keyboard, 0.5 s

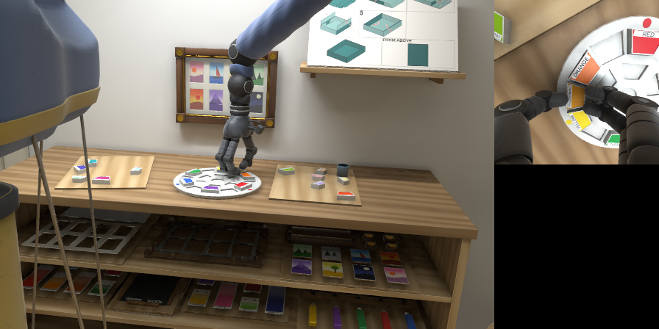R -16 440 1408, -1 100 -2, -60 -2 -80, 24, tips 0 -25 159, 15 22 161, -15 22 160. Base. Camera 1263, 1 29 96, 100 -3 0

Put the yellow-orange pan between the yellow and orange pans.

> f1 z9 thumb 0 -8 2 index 0 8 1 middle 0 8 2
